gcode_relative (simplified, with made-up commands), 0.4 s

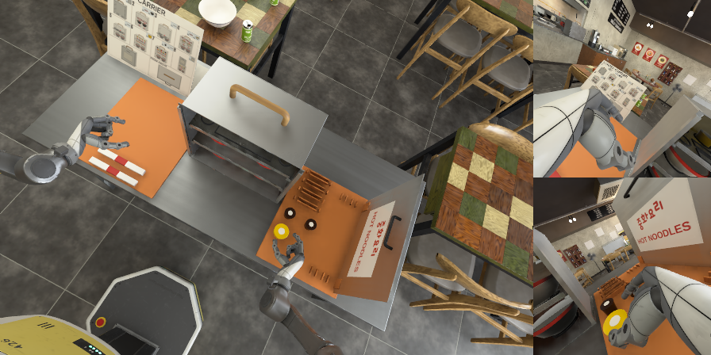R 598 -367 78, 69 58 -43, 67 -73 10, 40, tips 12 12 134, 16 89 135, 7 47 80, -11 43 71. L 605 259 277, 63 -63 -46, -71 -71 0, 40, tips 12 -12 134, 16 -90 136, 7 -47 80, -11 -43 71. Base. Camera 382 -204 1077, 37 1 -93, 44 -88 17

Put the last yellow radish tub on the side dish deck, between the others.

T1 G91 G1 X10.5 Y9.1 Z-23.6 A0.0 B0.0 C0.0 S43.5
T1 M100 (thumb) 0.1 -1.6 0.0
T1 M100 (index) 0.0 1.4 0.0
